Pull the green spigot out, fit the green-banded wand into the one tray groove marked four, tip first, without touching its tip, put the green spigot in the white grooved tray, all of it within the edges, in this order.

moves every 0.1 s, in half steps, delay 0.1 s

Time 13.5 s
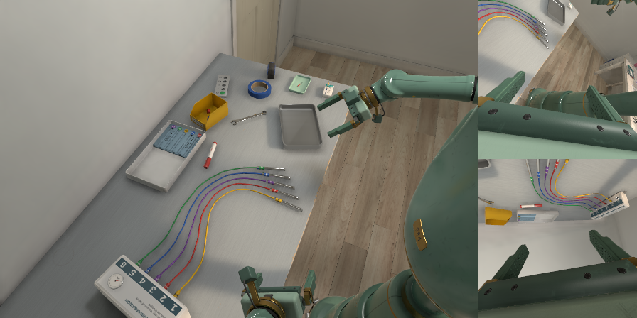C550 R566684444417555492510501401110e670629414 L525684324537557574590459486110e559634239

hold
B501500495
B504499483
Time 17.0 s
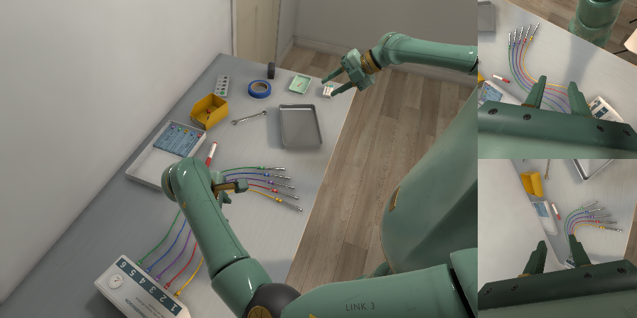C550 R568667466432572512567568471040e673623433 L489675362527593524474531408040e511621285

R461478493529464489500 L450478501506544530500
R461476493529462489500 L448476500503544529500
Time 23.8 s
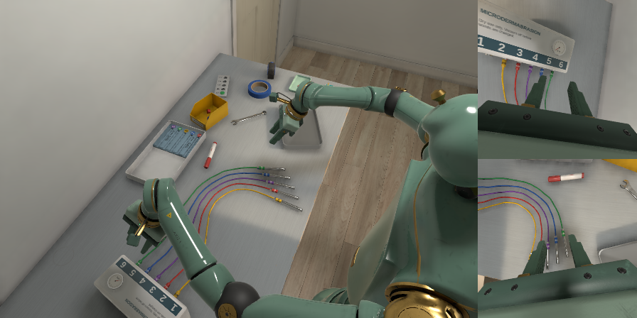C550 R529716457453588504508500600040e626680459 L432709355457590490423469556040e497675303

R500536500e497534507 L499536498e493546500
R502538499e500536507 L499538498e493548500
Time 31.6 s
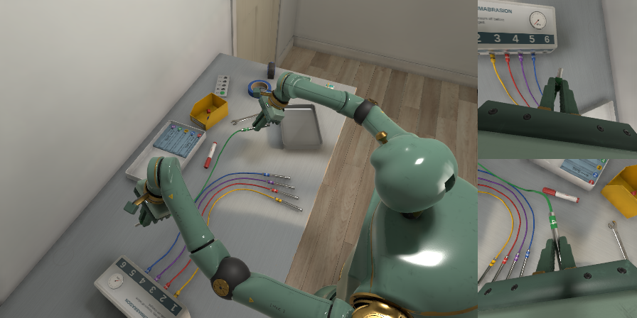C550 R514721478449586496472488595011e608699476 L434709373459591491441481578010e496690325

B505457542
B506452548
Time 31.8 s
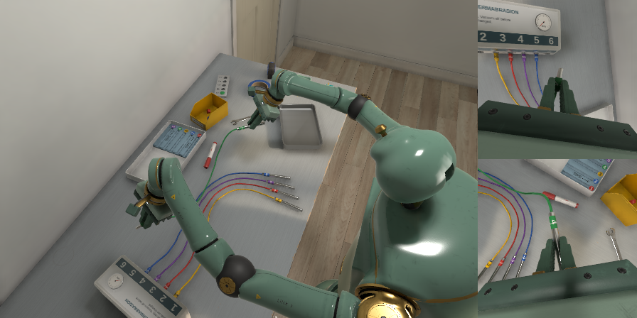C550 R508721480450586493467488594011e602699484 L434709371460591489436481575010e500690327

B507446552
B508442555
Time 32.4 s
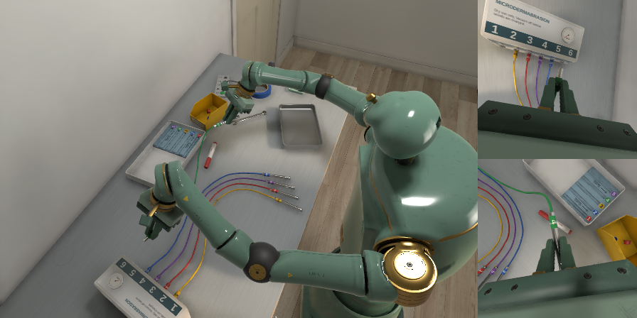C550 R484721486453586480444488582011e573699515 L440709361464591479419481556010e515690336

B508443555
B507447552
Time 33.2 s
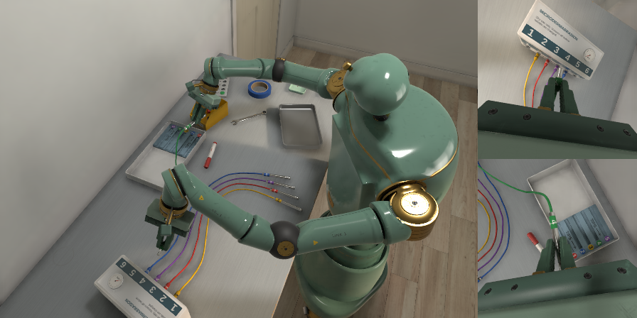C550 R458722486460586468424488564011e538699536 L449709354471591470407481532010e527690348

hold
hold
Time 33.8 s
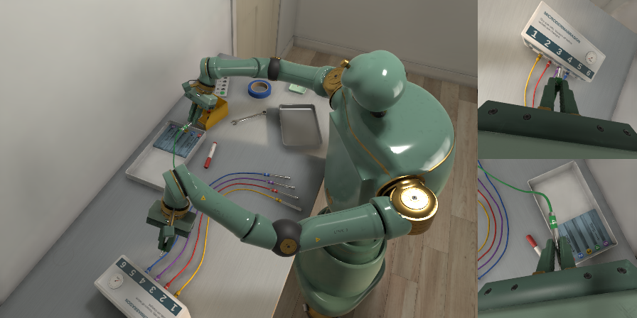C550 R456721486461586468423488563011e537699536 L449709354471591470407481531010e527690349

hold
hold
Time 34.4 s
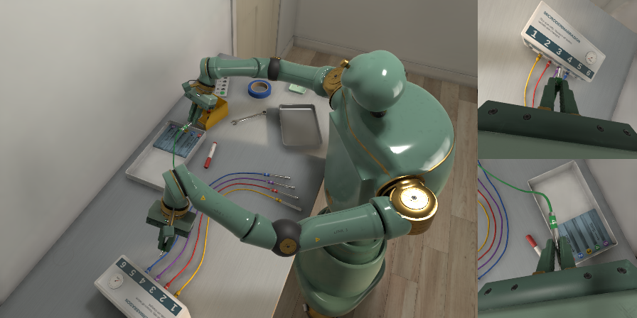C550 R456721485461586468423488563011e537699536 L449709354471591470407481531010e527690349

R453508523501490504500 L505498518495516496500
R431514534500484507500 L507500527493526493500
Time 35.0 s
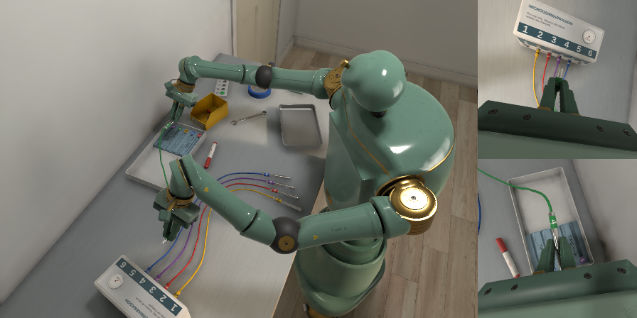C550 R433731497461584462414482548011e525701522 L452709364470591471422494562010e527692352

R471576515503494505500 L510498528493526493500
R485564510502496503500 L507498520497518495500
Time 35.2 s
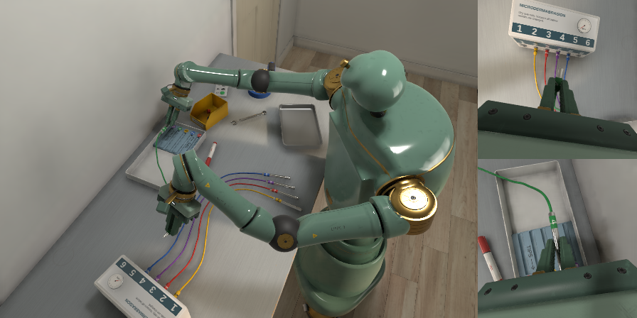C550 R430739498461584461413481546011e523702518 L453709367469591471428498570010e527692354

R492544506 L505498511498510497500
R495522503501500502500 L503498505499504498500
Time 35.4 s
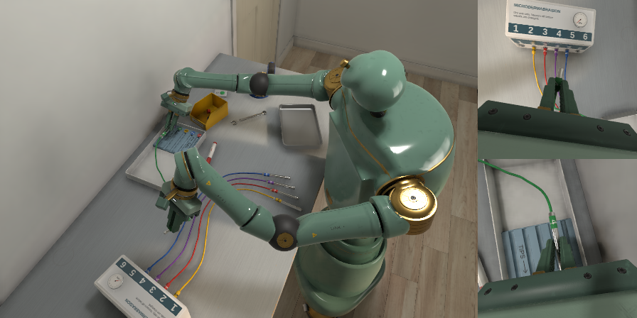C550 R429745499461583461413480545011e523703516 L453709369469591471431500573010e527692354

hold
hold
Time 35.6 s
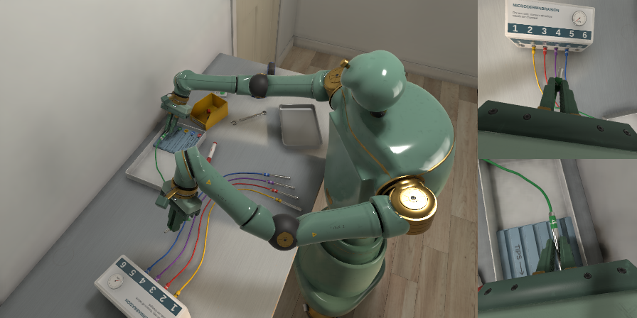C550 R428746499460583462413479545011e523703516 L453709369469591471432500573010e527692354

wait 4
L503498498
hold
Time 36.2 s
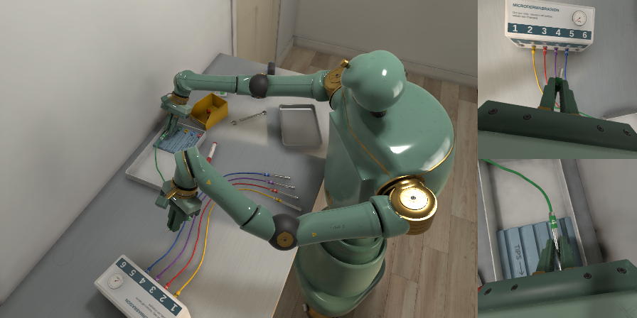C550 R428746499460583462413479545011e523703516 L453709369469591471432500573010e527692354

hold
hold
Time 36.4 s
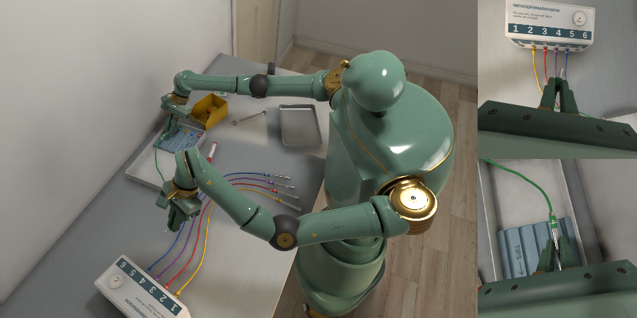C550 R428746499460583462413479545011e523703516 L453709368469591472432500573010e527692354

R505518497500498500500
R508536494500496500500
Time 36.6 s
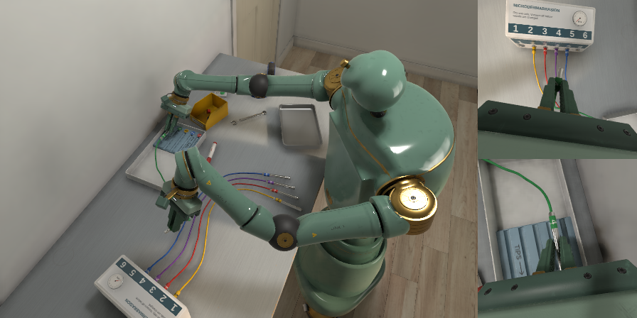C550 R429747499461584461413480544011e523704515 L454709368469591471432500573010e527692354

R508536497500496503500
R506528501
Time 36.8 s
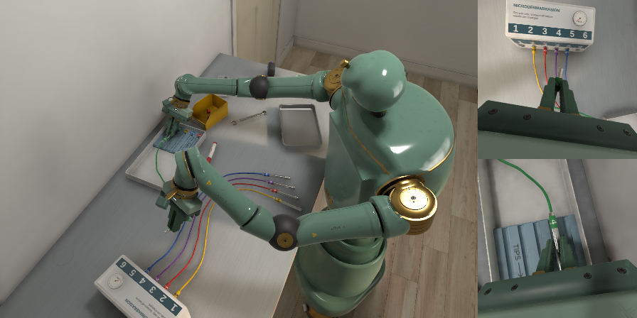C550 R429752499461583461412479543011e523706515 L453709368469591471432500573010e527692354

R505518504500500500500
R503512505
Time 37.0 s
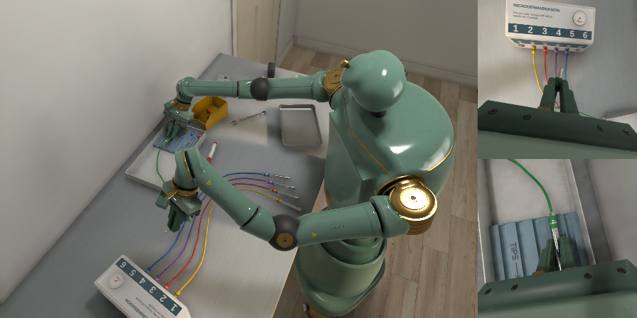C550 R430754499461583461412479543011e524707515 L454709369469591471432500573010e527692354

R502506503
hold
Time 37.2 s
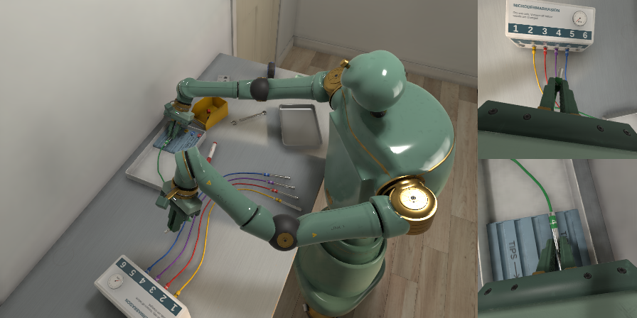C550 R430755499461583461412479543011e524707515 L453709369469591471432500573010e527692354

hold
hold
R501498502500500500511
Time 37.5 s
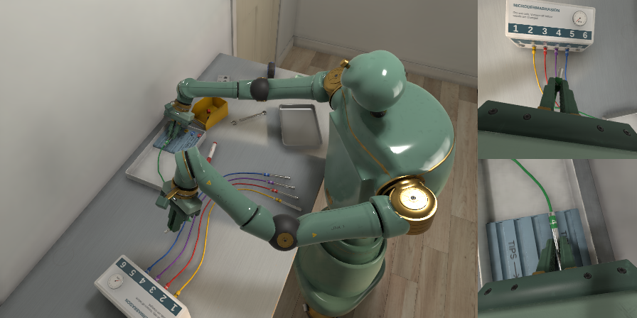C550 R430755499461583461412479543011e524707515 L454709369469591471432500573010e527692354

hold
R502498499
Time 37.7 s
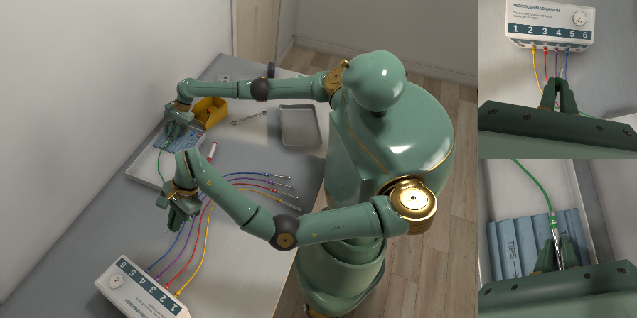C550 R430755500461583461412479543022e524707515 L454709369469591471432500573010e527692354

hold
hold
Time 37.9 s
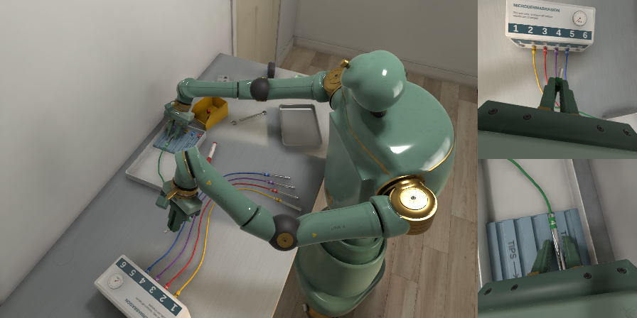C550 R430755499461583461412479543022e524707515 L454709369469591471432500573010e527692354

hold
R501474502 L500500500498510501500
R503446500 L498504501500520503500
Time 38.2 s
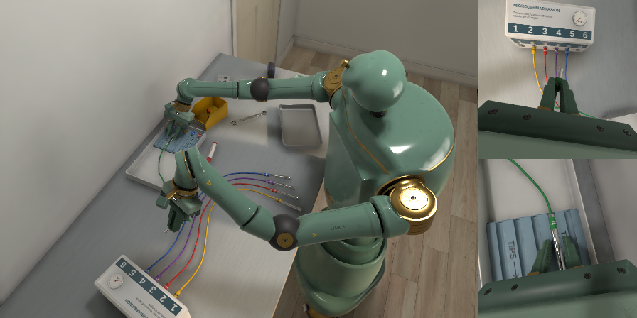C550 R430753500461583461412479543022e524707515 L453709369468591472434500575010e527693354

R508424501 L500506503498528504500
R519416503500504497500 L500510503498534504500
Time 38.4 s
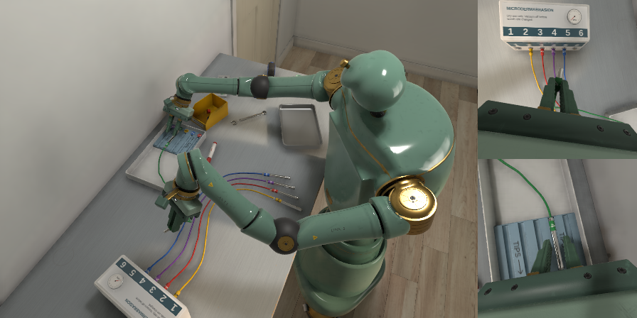C550 R431745500461583461412479543022e525705518 L453710369464590475442500582010e528695351

R548422513500510490500 L498512504499542506500
R577436519499516484500 L498512504499546506500
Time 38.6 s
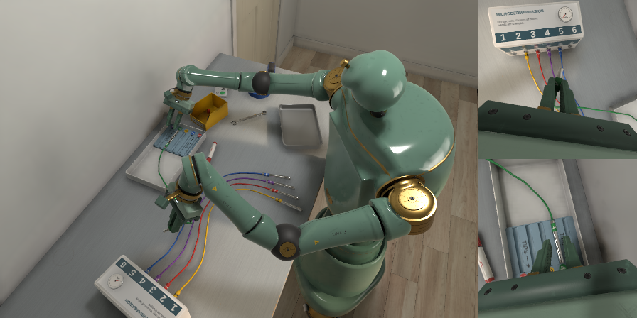C550 R435737501462585463413482546022e528703524 L453711369459589480456499590010e530698347

R597448523496520481500 L498512504497546507500
R604458523497522478500 L499512506499542506500
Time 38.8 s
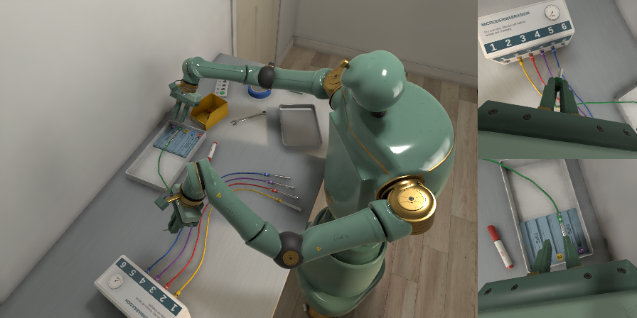C550 R446731503465587465417488554022e534702532 L452713370454588487473500596010e531701344

R594468519498520480500 L501510504498536504500
R579474515497516482500 L500506503498528504500
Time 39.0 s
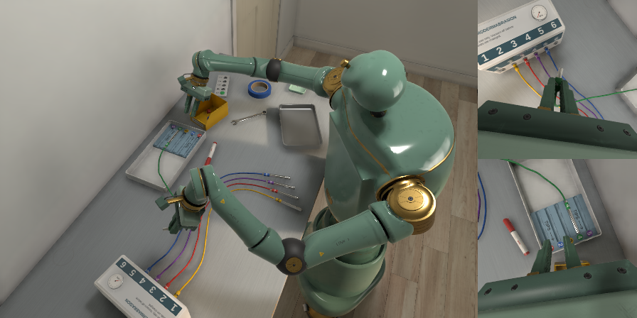C550 R456727505468589467421494561022e541699540 L452714370451587493487500599010e532703341

R558482510498510487500 L500504500500518503500
R537488508499506491500 L500502500501510502500
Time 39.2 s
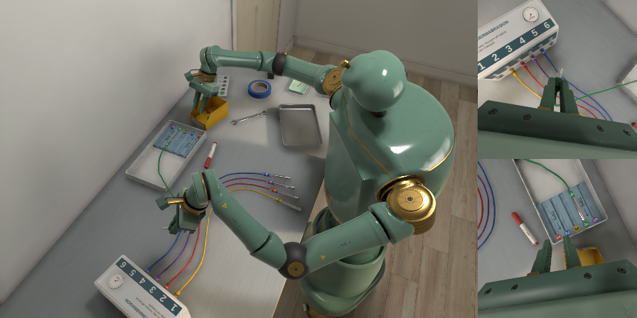C550 R463725507471590468423497564022e546696544 L452715371450586497494500600010e533704339

R518494505
L500500500500502500500
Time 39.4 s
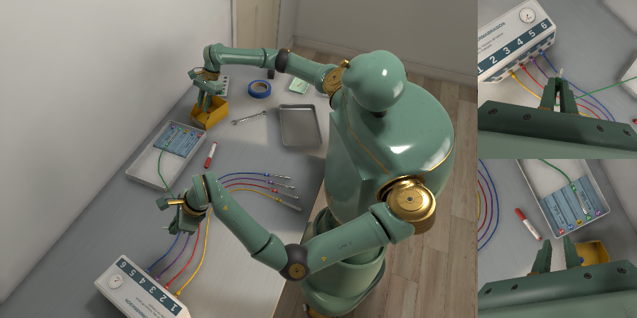C550 R465724507472591468424499565022e547695545 L452715371450586498496500600010e533704339

hold
L502498499
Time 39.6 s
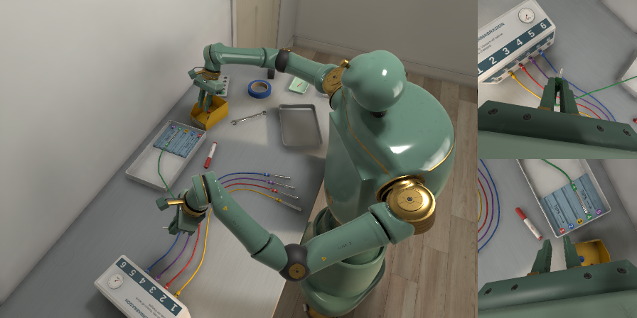C550 R465724507472591468424500565022e547695545 L452715371450586498497500600010e533704339

hold
B501502494
B502507482
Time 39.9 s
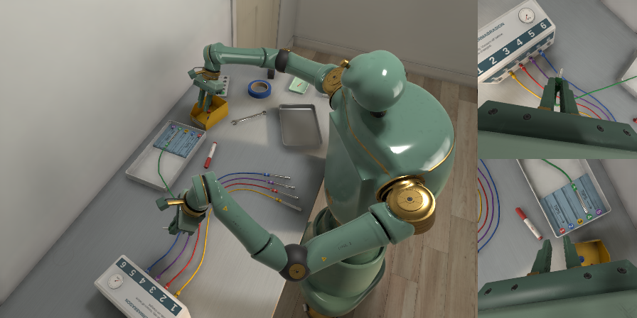C550 R465724507472591468424500565022e548695545 L452715371450586498497500600010e533704339

B504512470
B505516459
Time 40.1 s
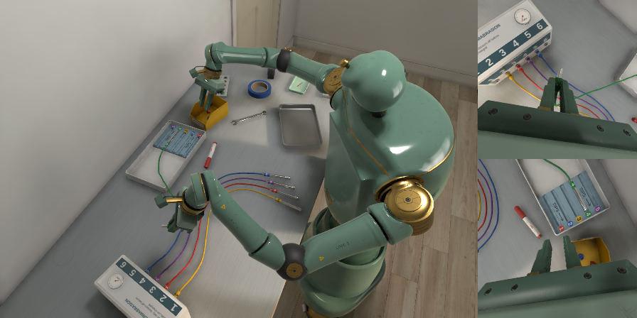C550 R468724511471591469427500568022e553695545 L450715375450586500500500600010e529704340

B507519449
B508523440
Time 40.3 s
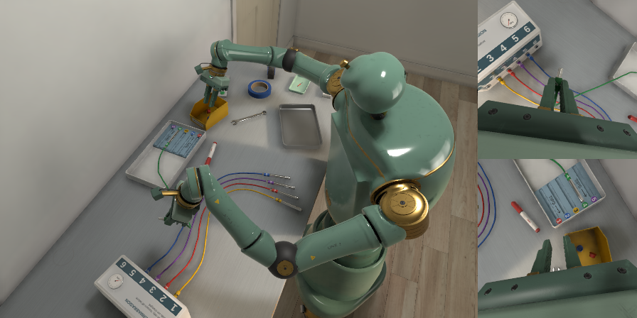C550 R474724517469591471431500573022e562695545 L446715382450586504507500600010e522704343

B509526433
B510527429
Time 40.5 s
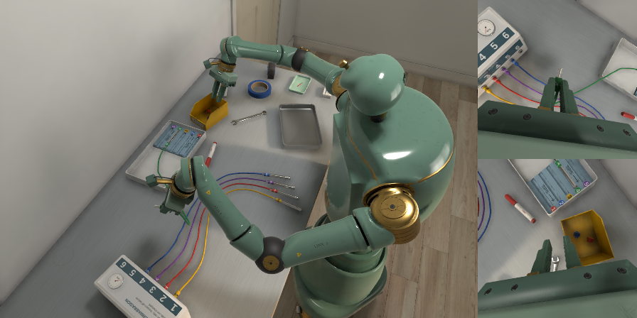C550 R482724525466591474439500579022e573695545 L442715394450586508517500599010e513704348

B510528426
B510528426
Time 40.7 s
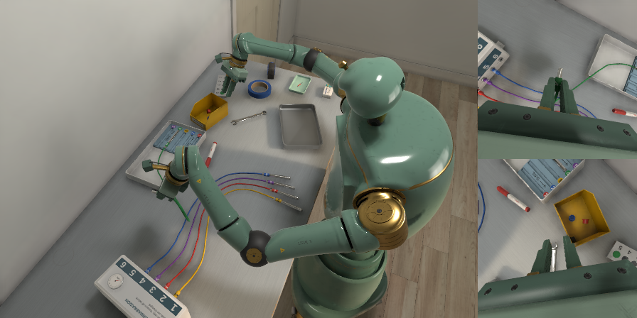C550 R494724533463591478448500586022e586695542 L438715407452586514528500596010e503704354

B510528428
B509526432
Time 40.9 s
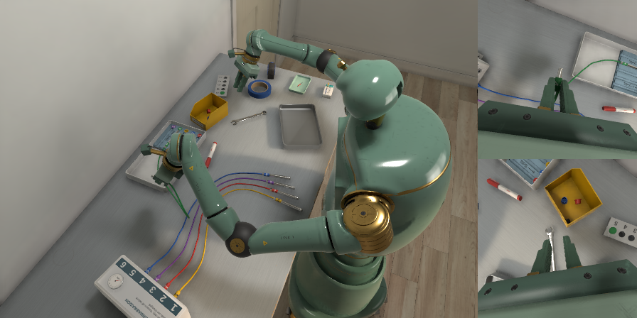C550 R506724540461591483458500591022e599695539 L436715422454586520539500592010e495704360

B509523439
B508520447
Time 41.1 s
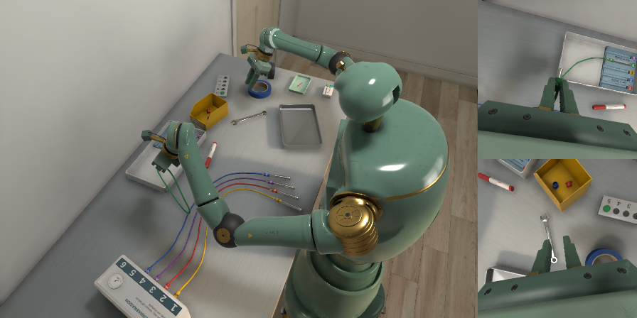C550 R517724545460591487468500595022e609695534 L436715434456586524548500588010e488704367

B505517456
B504513467
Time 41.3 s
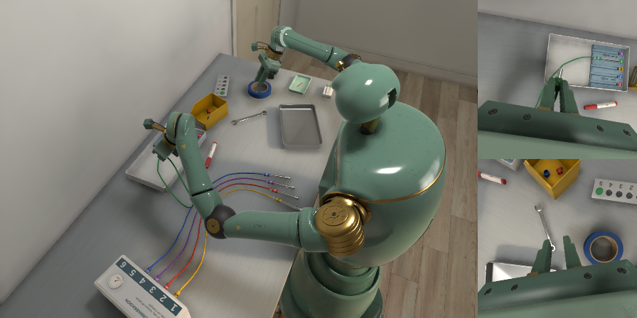C550 R526724548459591490476500597022e616695531 L436715444458586528555500584010e484704372

B503508480
B501503492
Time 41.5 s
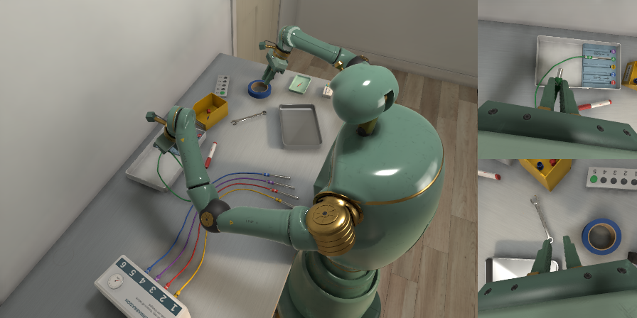C550 R532724550458590492480500598022e619695529 L437715449459586530558500581010e482704375

hold
hold
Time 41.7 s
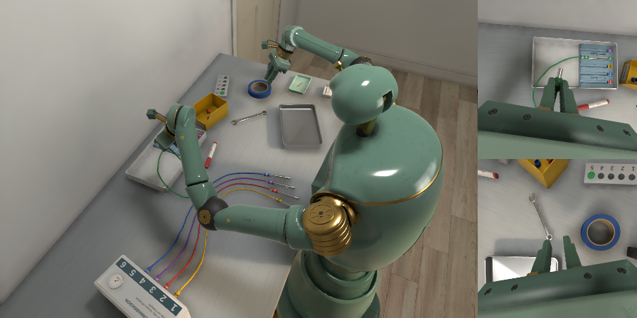C550 R532724550458591492481500598022e620695529 L437715451459586530559500581010e482704375

hold
hold
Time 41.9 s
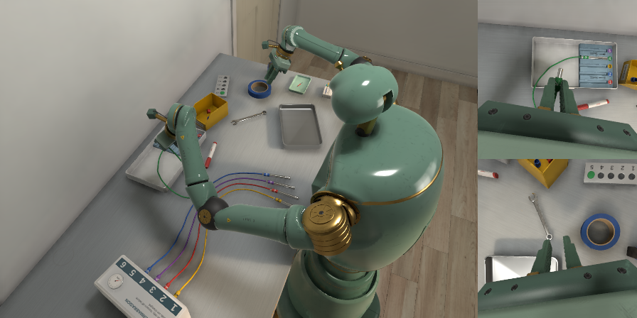C550 R532724550458591492481500598022e620695529 L437715451459586530559500581010e482704375

hold
hold
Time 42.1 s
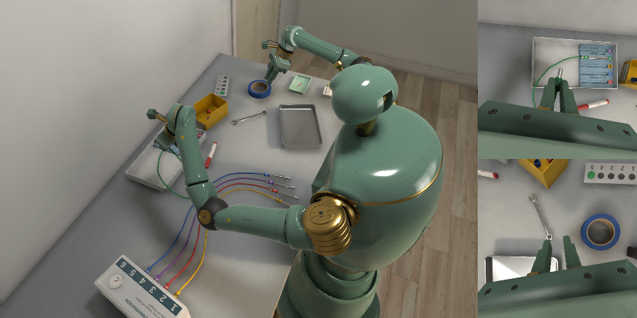C550 R532724550458591492481500598022e620695529 L437715450459586530559500581010e482704375

hold
L481516504501500502500
L458538510502500503500
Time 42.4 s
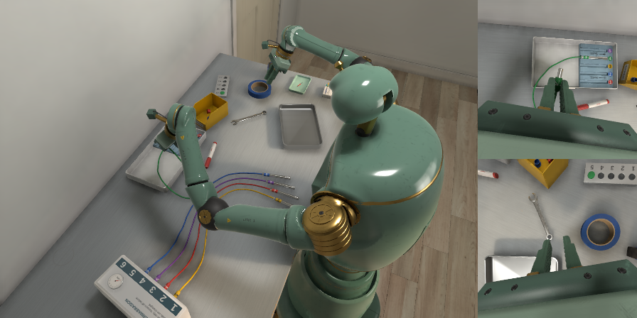C550 R532724550458591492481500598022e620695529 L437715451459586530559500581010e482704375

L440556515505500507500
L428566519506500508500
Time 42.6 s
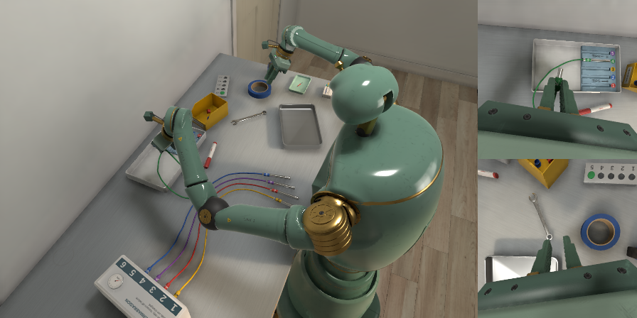C550 R532724550458591492481500598022e620695529 L431721452458586530559500581010e482704376

L423574520506500508500
L428578519506500508500
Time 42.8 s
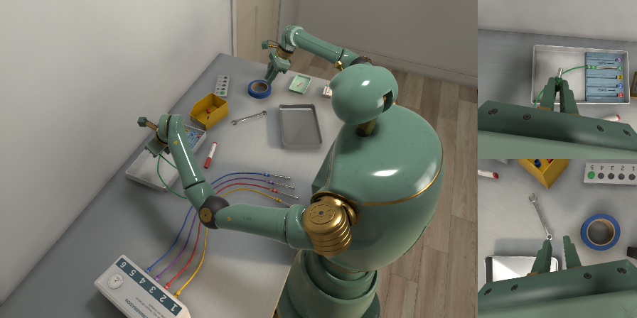C550 R532724550458591492481500598022e620695529 L423729454457584532559500581010e483703379

L452582512505500507500
L478584503503500505500
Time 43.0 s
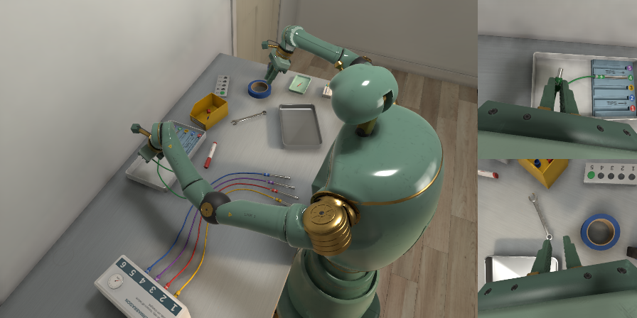C550 R532724550458591492481500598022e620695529 L415738456455583533559500581010e484703382

L494578499
L499568498
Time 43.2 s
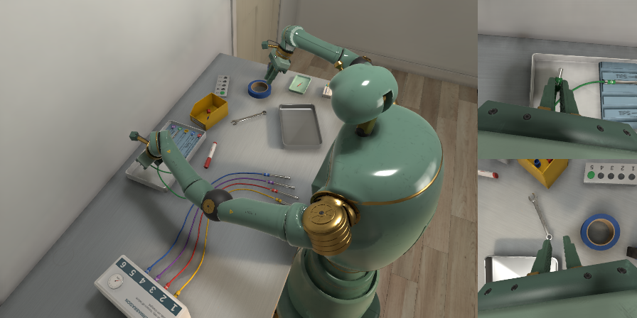C550 R532724550458591492481500598022e620695529 L414748457454582533559500581010e486705382

L500550500
L503534500
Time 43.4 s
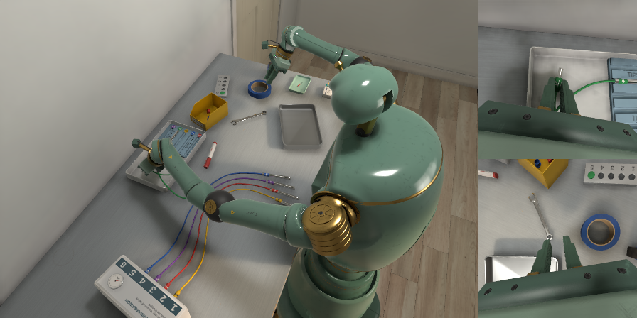C550 R532724550458591492481500598022e620695529 L413755457454582534559500581010e487706383

L502516499
hold
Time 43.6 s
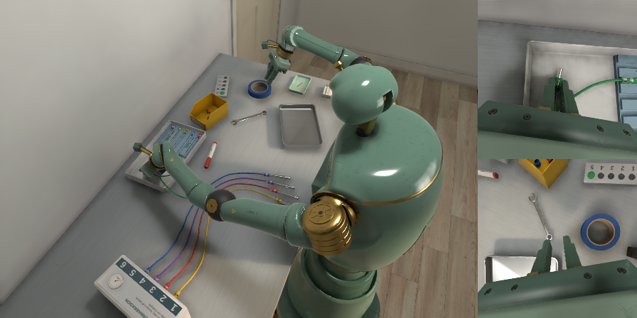C550 R532724550458591492481500598022e620695529 L414758457454582534559500581010e487707384

L502498499
hold
